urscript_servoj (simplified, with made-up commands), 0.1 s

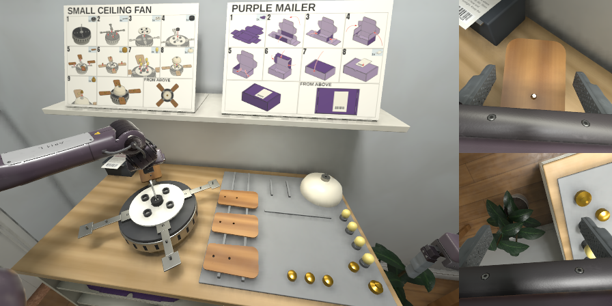R joints 145 61 -145 110 -79 21 129, 434 -358 943, 0 0 -100, 0 100 0, 110. L joints 116 75 -118 102 -67 -40 -24, 562 512 947, 52 53 -67, 72 -70 0, 97. Torso joints 649. Base. Head 19 34. Camera 139 29 1378, 78 26 -56, 32 -95 0
right: servoj([2.5377, 1.0657, -2.5299, 1.9191, -1.3722, 0.3627, 2.2476])
right: rq_move(0)
left: servoj([2.0159, 1.3008, -2.0676, 1.7813, -1.1731, -0.6956, -0.4113])
left: rq_move(31)
set_torso([0.649])
set_base([0.000, 0.000, 0.0000])
set_head([0.3250, 0.5964])

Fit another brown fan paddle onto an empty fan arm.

left: servoj([2.0315, 1.2831, -2.0438, 1.7879, -1.2398, -0.6856, -0.3663])
set_base([0.000, 0.000, -0.0002])
